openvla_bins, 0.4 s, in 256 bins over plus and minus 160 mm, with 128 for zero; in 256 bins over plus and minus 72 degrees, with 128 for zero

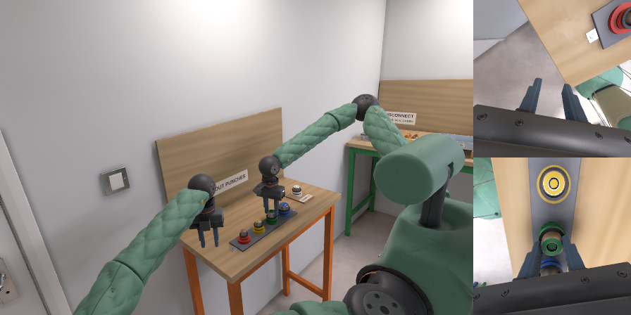R 150 232 1152, 8 94 33, -85 -11 52, 34. L -91 289 909, 9 94 33, 100 -8 -4, 35. Base. Camera 673, -9 -94 -33

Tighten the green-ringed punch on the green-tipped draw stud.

128 128 128 128 126 127 114 128 128 128 128 128 128 81 128 128 128
